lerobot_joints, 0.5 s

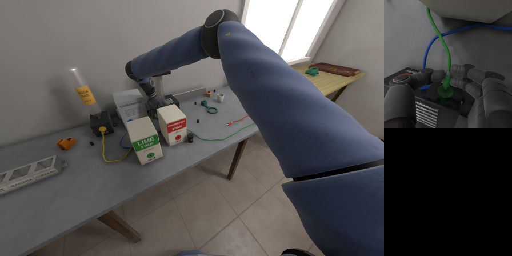R joints 112 -7 -124 70 -71 19 43, 903 139 45, 19 -18 -96, -51 82 -26, 8, tips 0 -16 158, 15 14 160, -15 15 161. Torso joints 561. Base. Head -5 40. Camera 142 -8 566, 76 -6 -65, -8 -100 0
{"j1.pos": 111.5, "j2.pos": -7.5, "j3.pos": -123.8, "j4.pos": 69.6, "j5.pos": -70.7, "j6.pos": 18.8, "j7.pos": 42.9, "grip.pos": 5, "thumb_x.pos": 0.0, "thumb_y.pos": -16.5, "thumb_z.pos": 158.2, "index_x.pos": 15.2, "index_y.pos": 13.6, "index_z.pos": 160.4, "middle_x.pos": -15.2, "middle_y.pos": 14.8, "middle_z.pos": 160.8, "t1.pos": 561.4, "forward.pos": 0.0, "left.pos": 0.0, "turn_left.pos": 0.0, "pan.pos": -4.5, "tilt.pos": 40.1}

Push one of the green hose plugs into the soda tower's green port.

{"j1.pos": 111.2, "j2.pos": -8.3, "j3.pos": -124.1, "j4.pos": 67.6, "j5.pos": -70.9, "j6.pos": 19.4, "j7.pos": 41.9, "grip.pos": 0, "thumb_x.pos": 0.0, "thumb_y.pos": -11.6, "thumb_z.pos": 156.0, "index_x.pos": 15.2, "index_y.pos": 9.8, "index_z.pos": 158.3, "middle_x.pos": -15.2, "middle_y.pos": 8.8, "middle_z.pos": 157.8, "t1.pos": 561.4, "forward.pos": 0.0, "left.pos": 0.0, "turn_left.pos": 0.0, "pan.pos": -4.5, "tilt.pos": 40.1}
